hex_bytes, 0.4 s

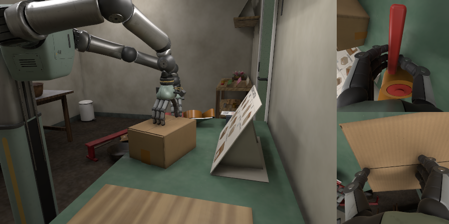R -10 277 933, 0 100 0, -60 0 -80, 111, tips 0 -65 145, 23 63 147, 0 63 146, -23 63 146. L 37 354 1240, 2 77 -64, -1 64 77, 16, tips 0 18 144, 23 -16 146, 0 -16 146, -23 -16 147. Base. Camera 427, -1 26 97, 100 3 0

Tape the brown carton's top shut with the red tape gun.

7FD7FE7FF8008008001E78008008008008008008008008008008008007807797EDB155B05BEFD7800800800800800800800800800800800800800800800
